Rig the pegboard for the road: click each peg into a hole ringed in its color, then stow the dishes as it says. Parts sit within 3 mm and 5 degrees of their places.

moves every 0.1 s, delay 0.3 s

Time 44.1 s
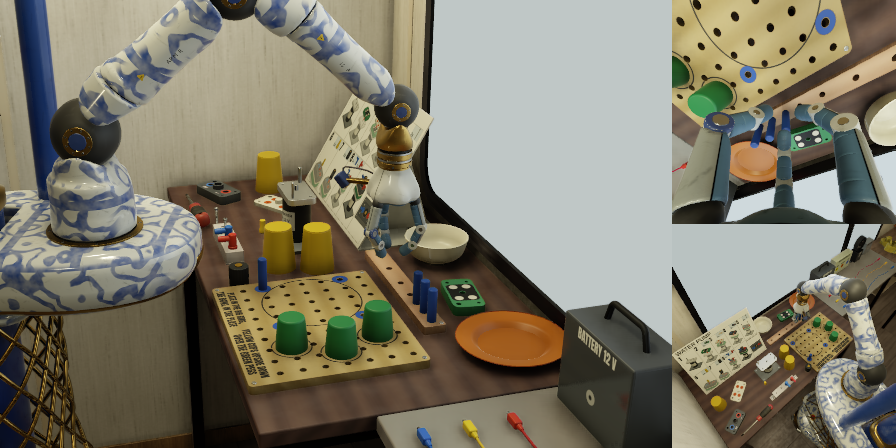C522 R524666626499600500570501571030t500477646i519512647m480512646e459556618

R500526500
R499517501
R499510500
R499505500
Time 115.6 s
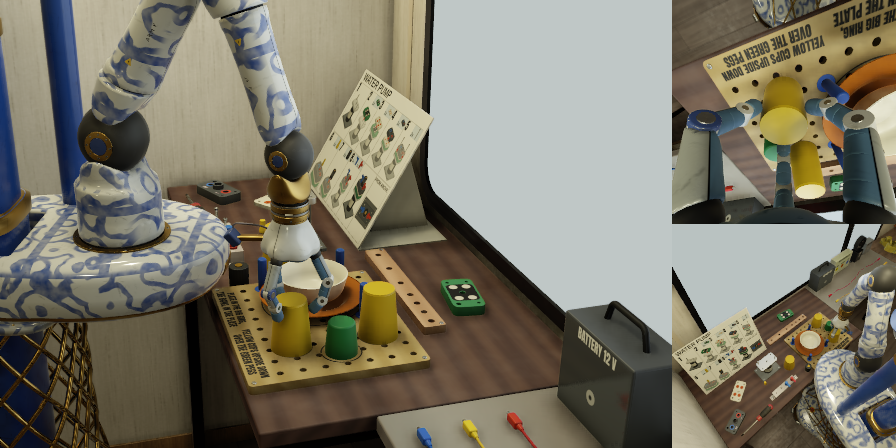C522 R480673586500600500553500585058t500462646i532518646m469518646e447537601

R500488501t500497500i503502500m498502500
R499480505t500496500i503502500m497502500
R498476513
R497480528
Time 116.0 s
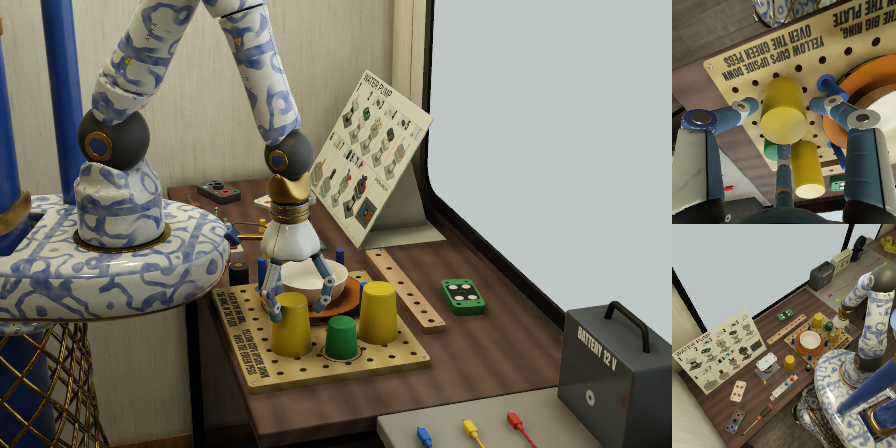C522 R480672586500600500553500585067t500459646i536520646m464521646e446536601

R495488540
R495493545
R495495546
R495497547
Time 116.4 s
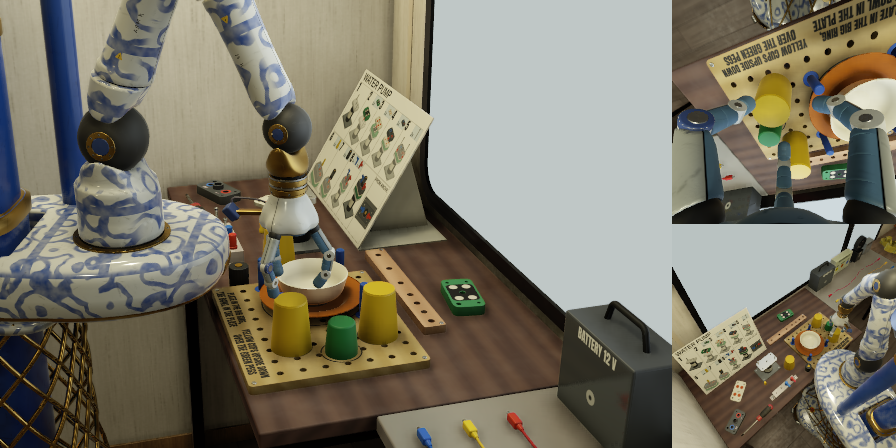C522 R479664590500600500554500584073t500455646i538522646m462522646e437532607

R495498547
R495499547
R495500547
R495500547
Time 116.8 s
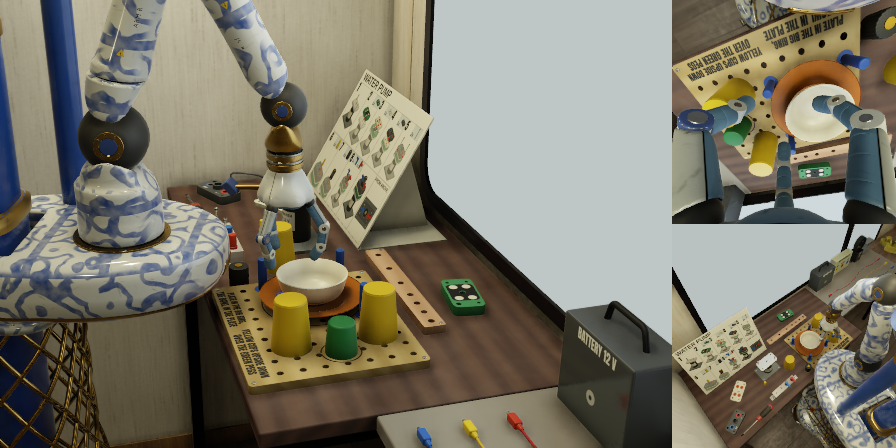C522 R477660612500600499553501585073t500455646i538522646m461522646e431530613

R495500547
R495501547e505504520
R495502547500500501500e506505522
R495504547
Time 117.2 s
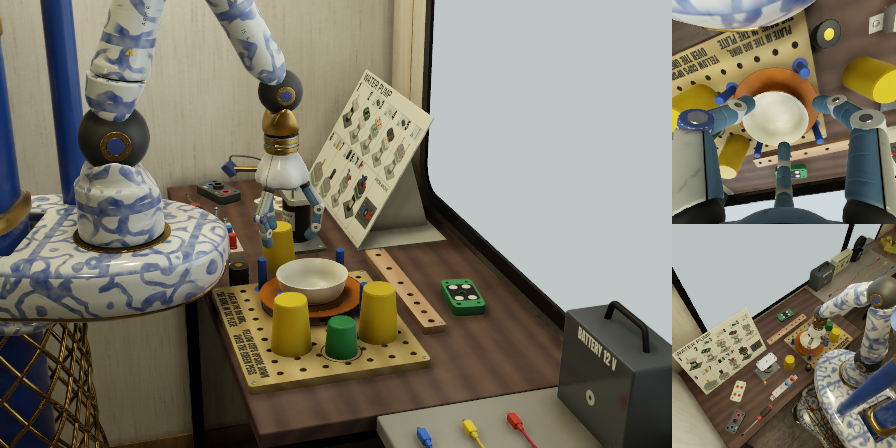C522 R474660633500600499553501585074t500455646i538522646m461522646e431530619

R495505546501500500500
R496506542
R496508535
R497510523
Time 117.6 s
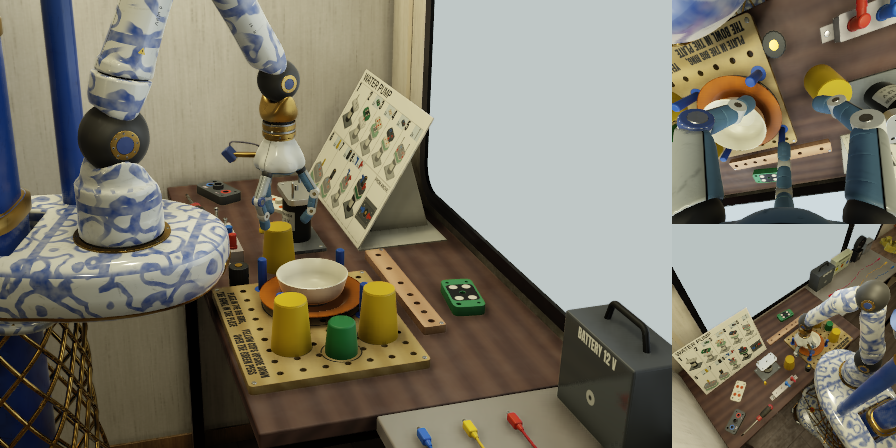C522 R472661654499600498553502584074t500455646i538522646m461522646e433532628

R499511511
R500509504
R500506501
hold
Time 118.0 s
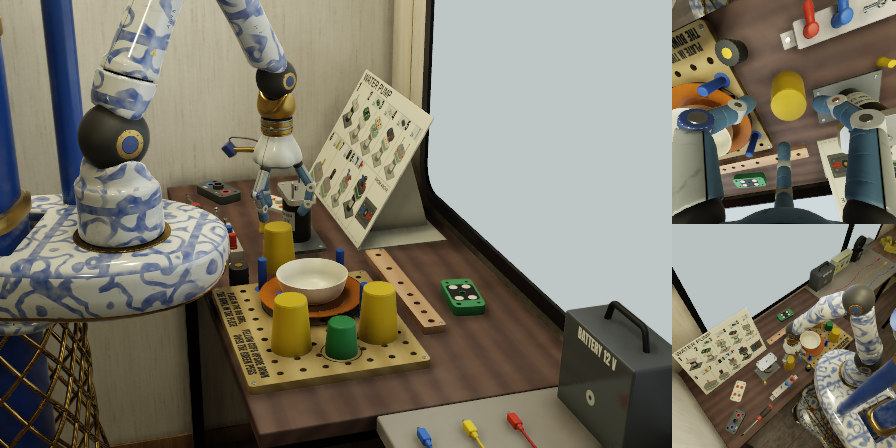C522 R470665669500600498554502584074t500455646i539522646m461522646e437536637

hold
R500500500
hold
hold
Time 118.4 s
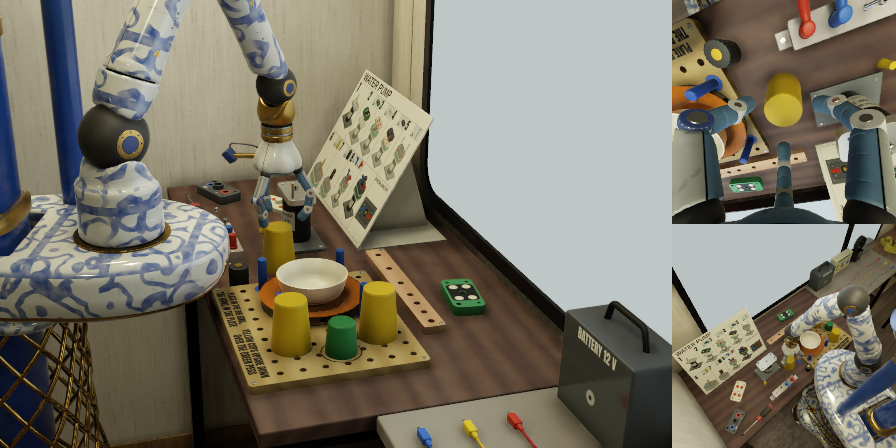C522 R471668670500600499554501584074t500455646i539522646m461522646e439537639

R501504499
R501508499
R500513499
R500517500t500503500i498499500m502499500
R500515500t500505500i496498500m504497500
R500509500
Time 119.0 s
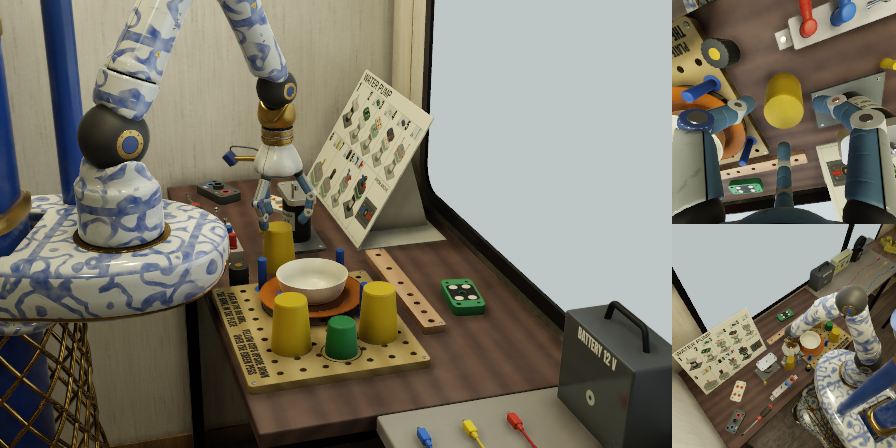C522 R471670670500600499554501584074t500455646i539522646m461522646e440538640

R500504499t500505500i496498500m504498500
R500503500t500505500i496498500m504498500
Rt500505500i496498500m504498500
R500500500t500505500i496498500m504498500
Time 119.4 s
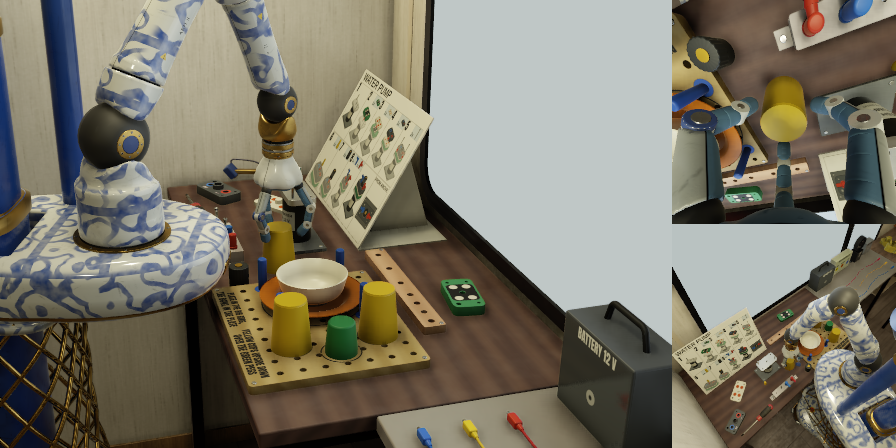C522 R471675670499600499553501584068t500459646i536521646m464521646e444541643

Rt500504500i496497500m504498500
Rt500504500i496497500m504498500
Rt500505500i499499500m504498500
Rt500501500i498499500m501499500
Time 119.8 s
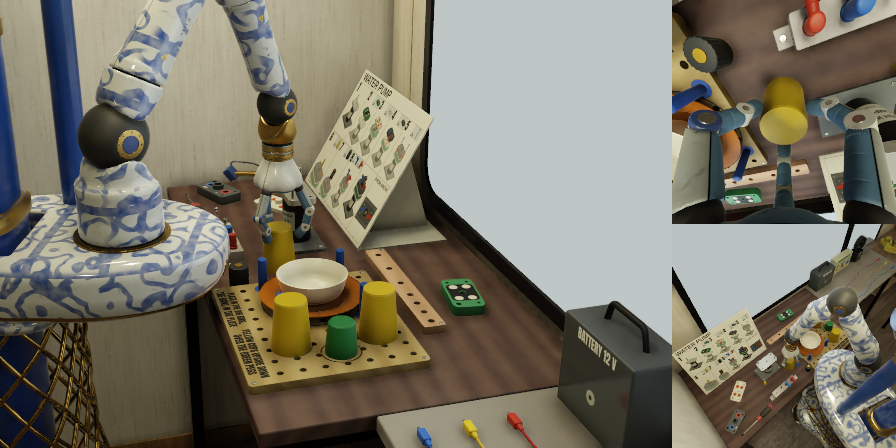C522 R471676670500600499554501584056t500465646i531518646m469518646e444542644

Rt500504498i493496498m506496498
Rt500508497i488493496m510493496
R500499500t500509497i487492496m512493496
R500494500i488493496
R500487500
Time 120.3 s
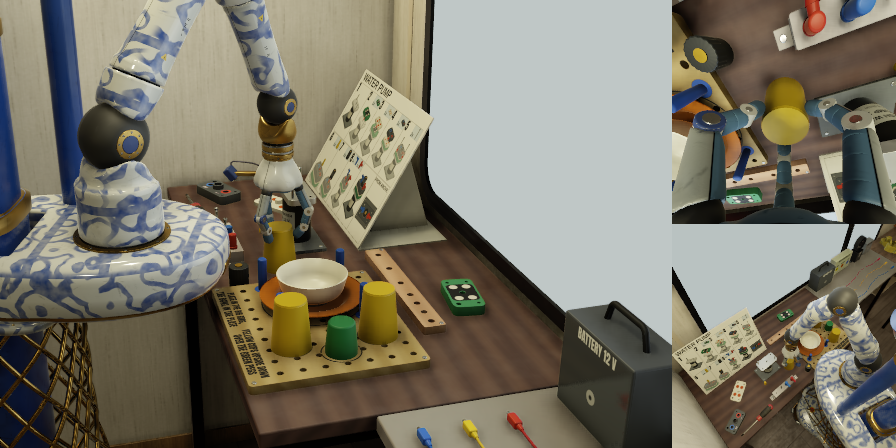C522 R471676670500600499553501584051t500468647i530517647m471517647e444542644

R500477499500501500500
R501469496
R504464486500501500500
R508462476
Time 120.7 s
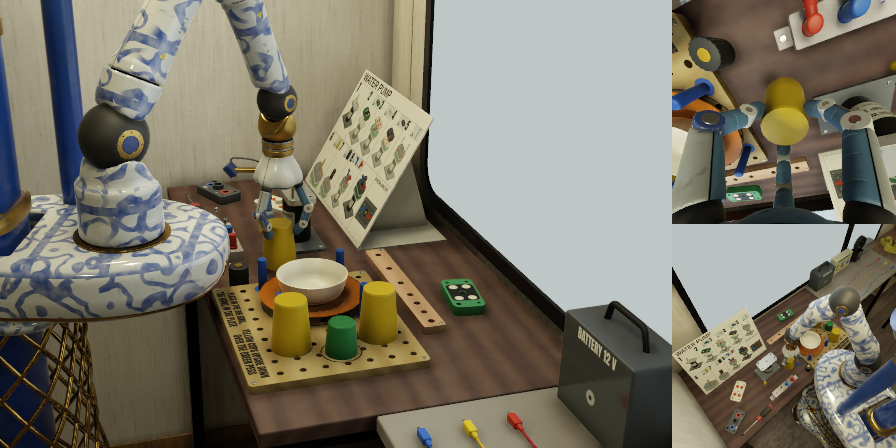C522 R471674670500600499553501584049t500468646i529517646m472516646e442540642

R511468466500501500500
R514476459
R516484456499501500500
R516489453499502500500
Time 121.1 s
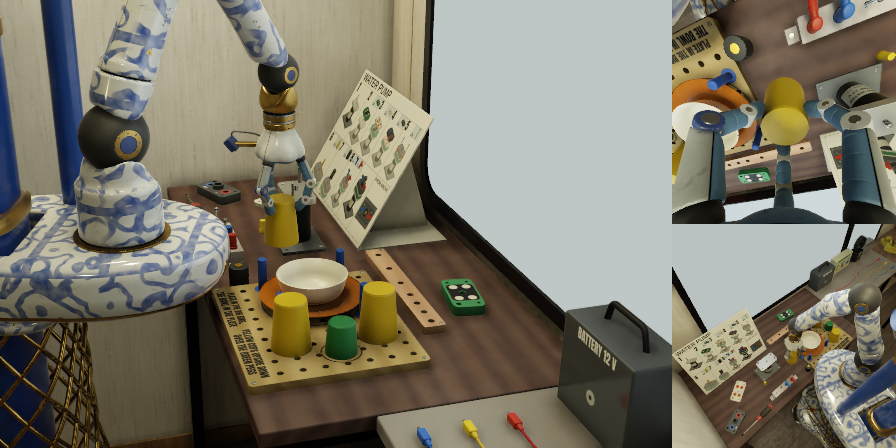C522 R473658664500600500555500584049t500468646i529517646m472516646e433533631

R515493452
R515495452
R517497452499501500500
R517499452
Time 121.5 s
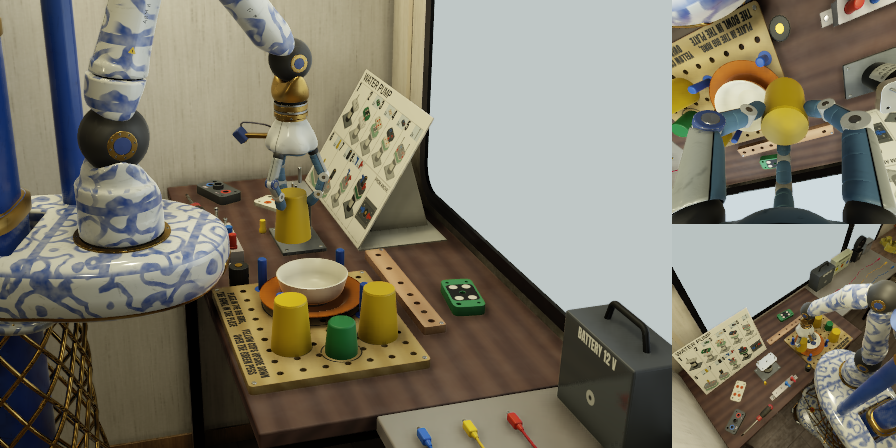C522 R478651648500600500556500583049t500468646i529517646m472516646e427529621

R517500452499501500500
R516501451499502500500i489492496m511495496
R516502451
R516503452
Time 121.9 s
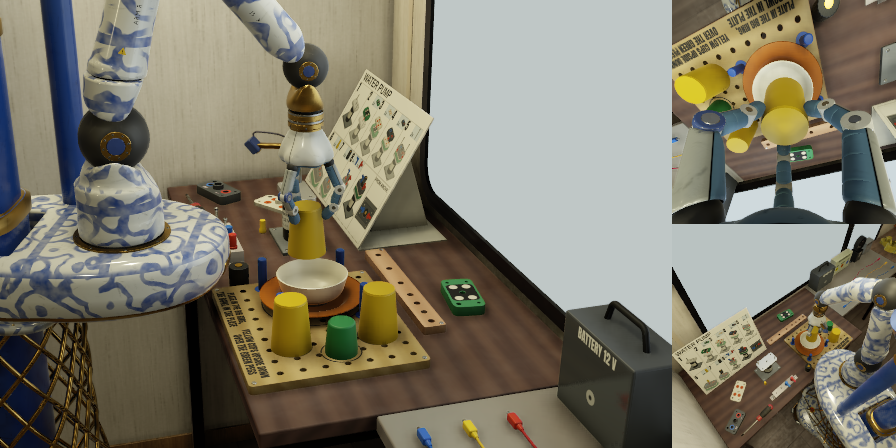C522 R486649624500600500558500582049t500468646i529517646m472516646e428529616

R517504452499501500500
R516505453
R514507458499501499500
R511509466499502499500
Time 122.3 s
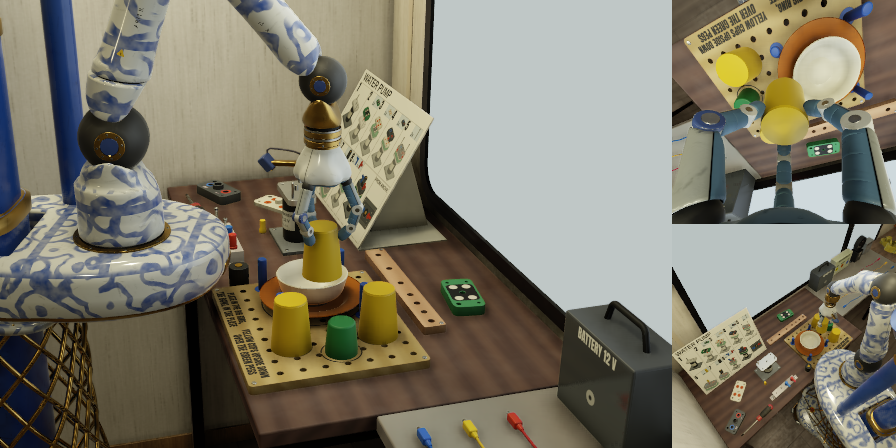C522 R493649602499600500559500581049t500468646i529516646m472516646e434531612

R507511479e516508496
R504512490
R502509497
R500505499
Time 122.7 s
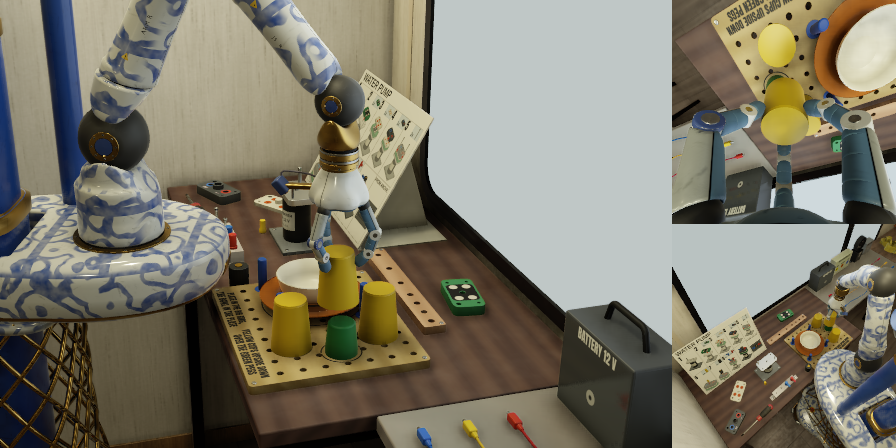C522 R498652584499600500561501579049t500468646i529516646m472516646e443535607

R499503500
hold
hold
hold
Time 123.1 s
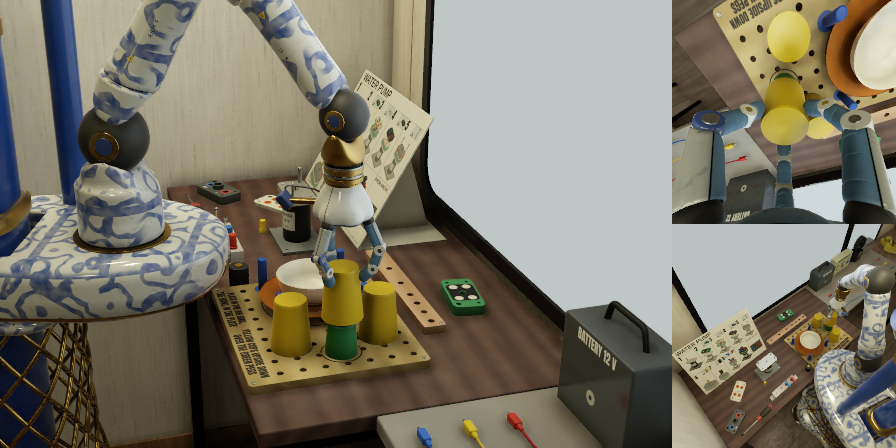C522 R500656581499600499561501579049t500468646i529516646m472516646e447537606

R500504500
R500509500
R499515500
R499520500
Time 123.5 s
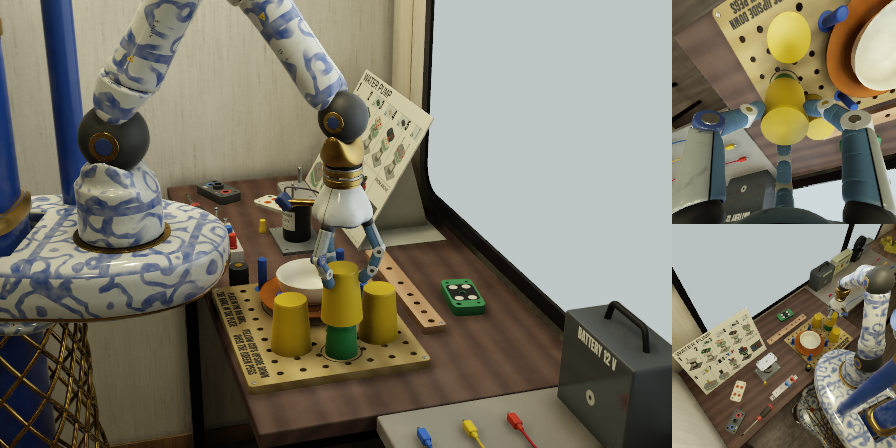C522 R499657581500600499561501579049t500468646i529516646m472516646e447537606

R500522500
R500522500
R500517500t500509497i488494496m510494497
R500510500
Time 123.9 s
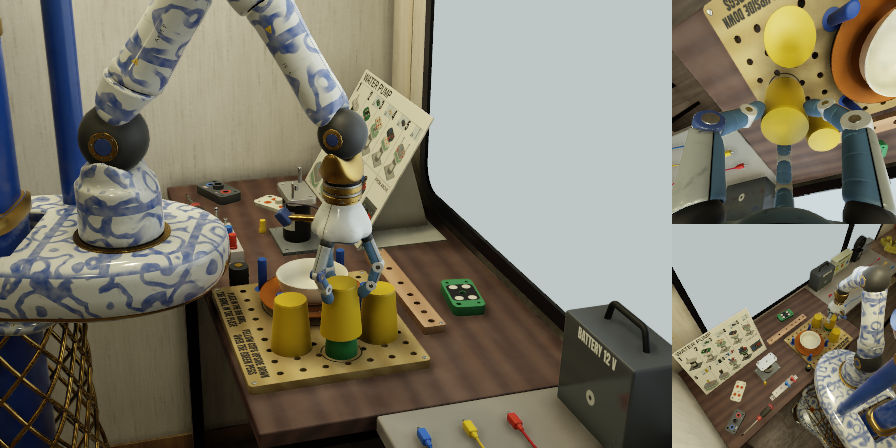C522 R499663581499600499561501579049t500468646i529516646m472516646e451539605

R500505500
R500503500
hold
hold
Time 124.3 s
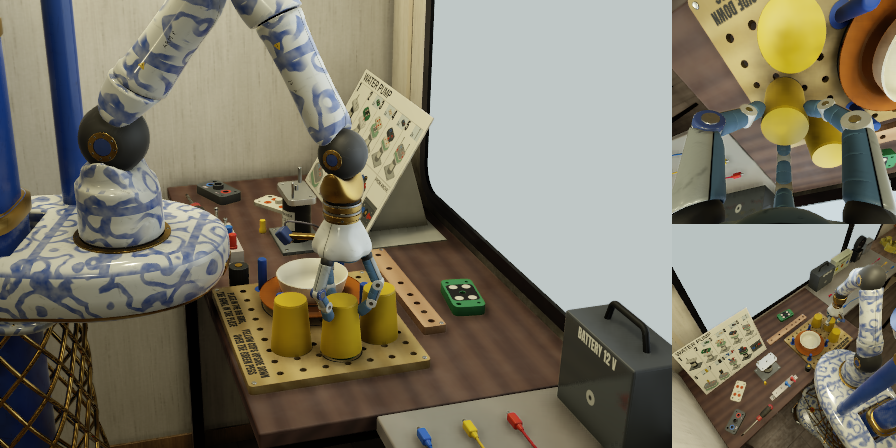C522 R499671581499600499561501579049t500468646i529517646m472516646e456542604

hold
R500501500
R500502500t500507498i491494497m508496498
R500502500t500502499i497498499m503499499
R500501500t500499500i501500500m499500500
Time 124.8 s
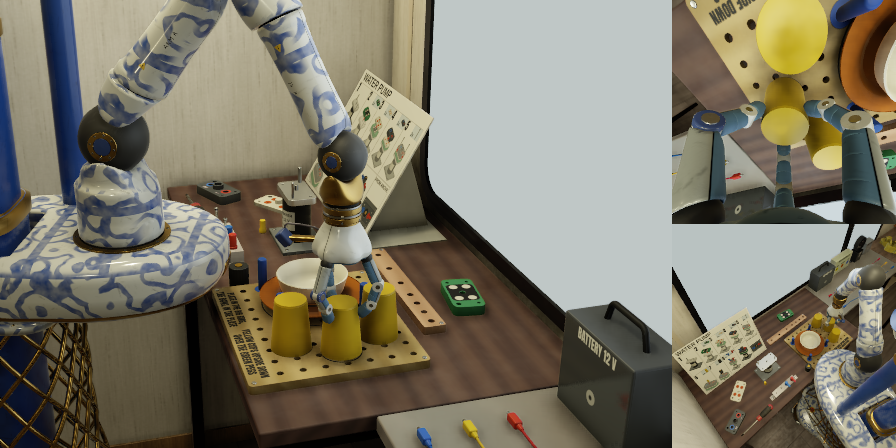C522 R499672581500600499561501579049t500468646i529517646m472516646e457543603

Rt500499500i501501500m499500500
Rt500498500i501501500m499501500
Rt500498500i502501500m498501500
Rt500494500i505503500m495503500
Rt500494500m495503500
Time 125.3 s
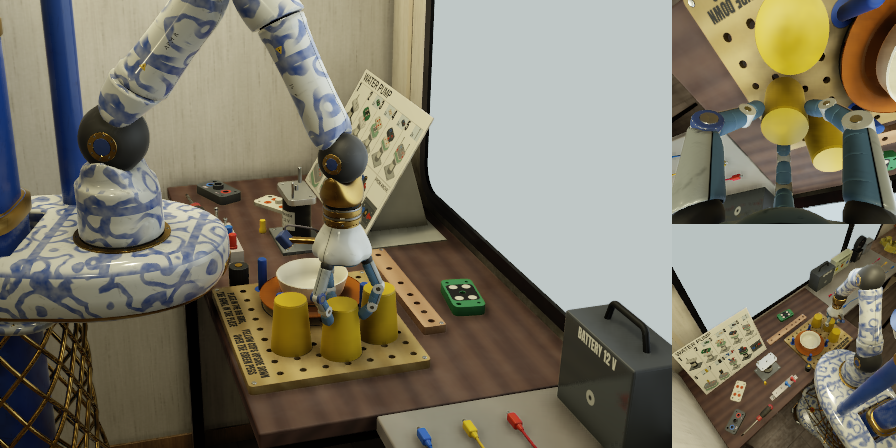C522 R499673581500600499561501579053t500466646i530518646m470517646e458543603

Rt500495500m496503500
R500499500i502501500
R500494500
R500487500
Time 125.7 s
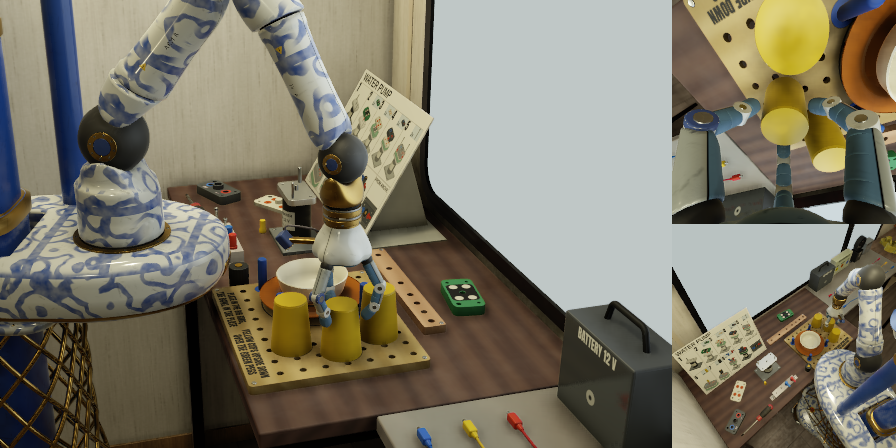C522 R499673581500600499561501579064t500460646i535520647m466519646e458543603

R499478501
R499469503t500497500i503501500m497502500
R498463510t500491500i508504500m492504500
R496461517t500486500i512507500m488507500
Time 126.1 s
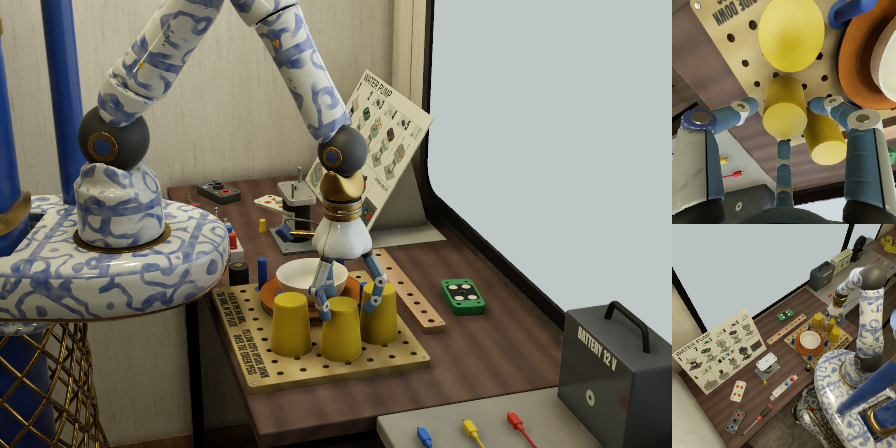C522 R499669581500600499561501579066t500459646i536521646m465521646e456542604

R493464525t500488500i511506500m489506500
R491468530
R492476528i503502500
R493484523
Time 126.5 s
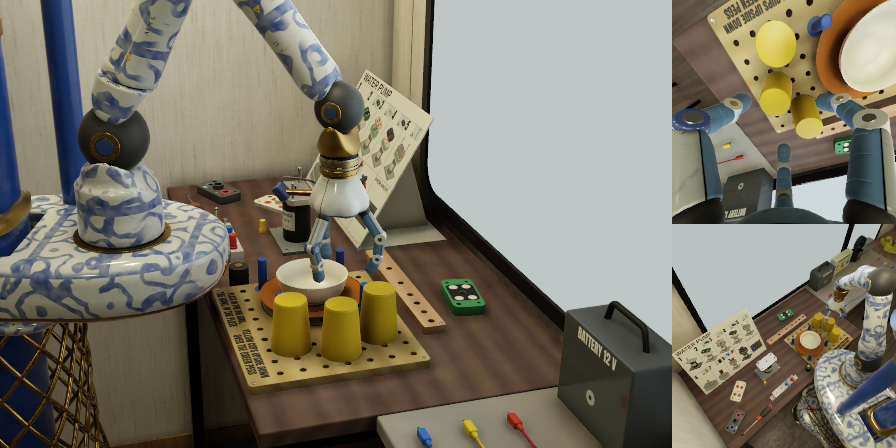C522 R498652587500600499561501579087t500448646i545525647m456526647e444535608

R496491516
R498495510
R499497505
hold
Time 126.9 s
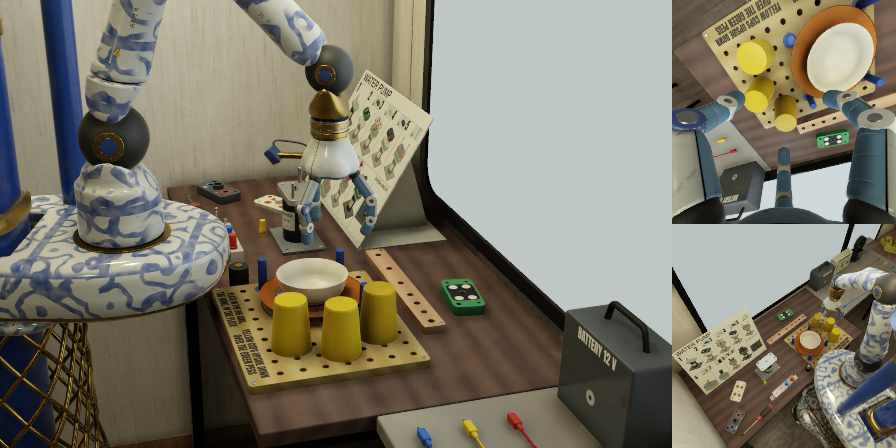C522 R495643598500600499561501579097t500444646i549528647m451528646e432530611

R500500500
hold
hold
hold
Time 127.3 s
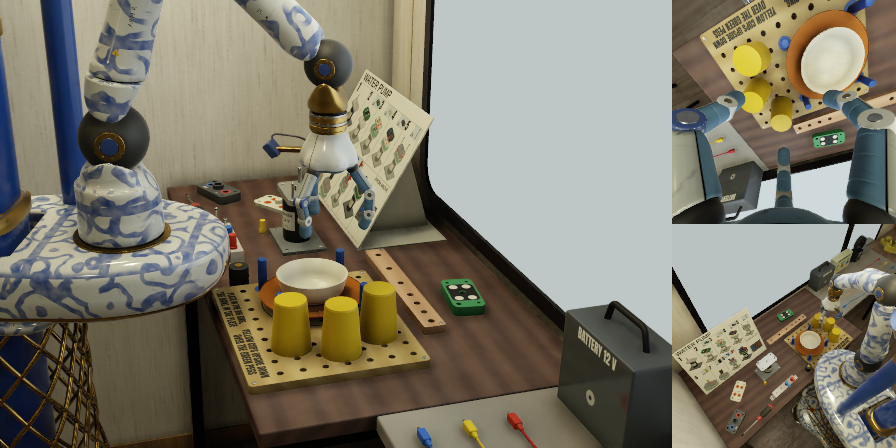C522 R494642600500600499561501579097t500444646i549528647m451528646e430530612

hold
hold
hold
hold
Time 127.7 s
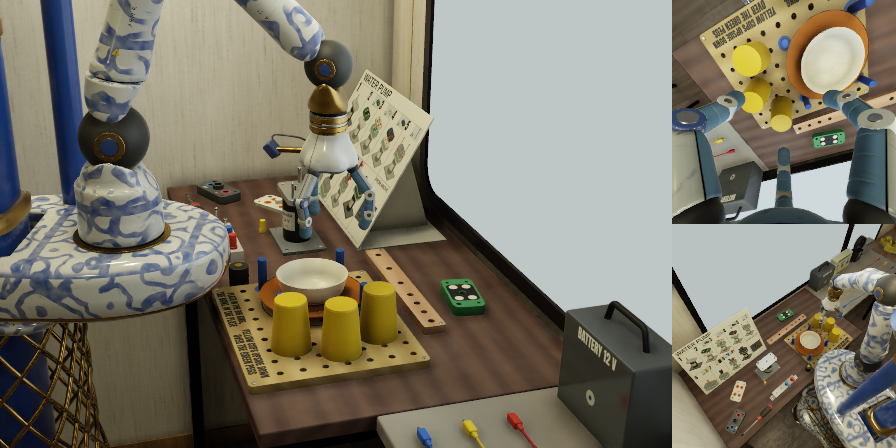C522 R494642600500600499561501579097t500444646i549528647m451528646e430530612

hold
hold
hold
hold
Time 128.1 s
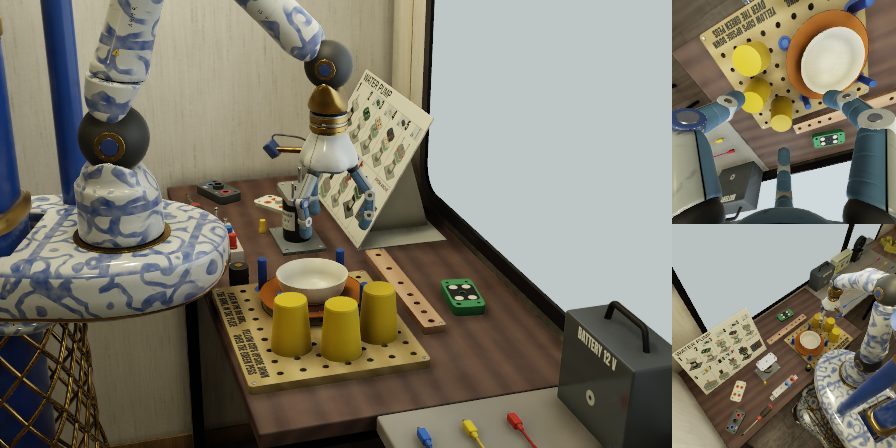C522 R494642600500600499561501579097t500444646i549528647m451528646e430530612

done
